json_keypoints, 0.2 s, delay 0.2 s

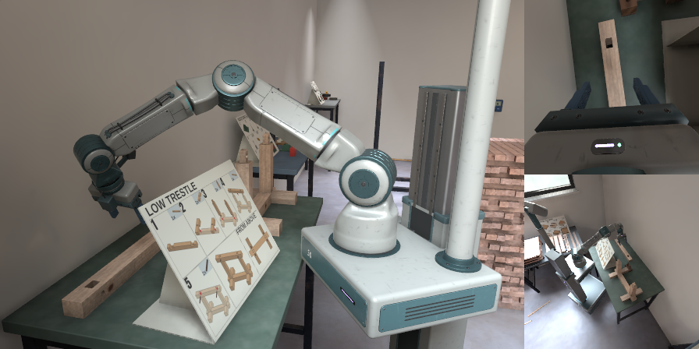R 595 -261 147, -24 -47 -85, -82 56 -8, 79. Base. Camera 541 771 526, -27 -92 -27, -96 29 0
{"arm": {"points": [623.6, -204.2, 248.7, 635.7, -288.8, 151.0, 554.4, -233.4, 142.8]}, "base": [0.0, 0.0, 0.000]}

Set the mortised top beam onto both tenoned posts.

{"arm": {"points": [650.3, -182.9, 208.3, 660.8, -263.5, 107.2, 576.5, -212.1, 105.6]}}
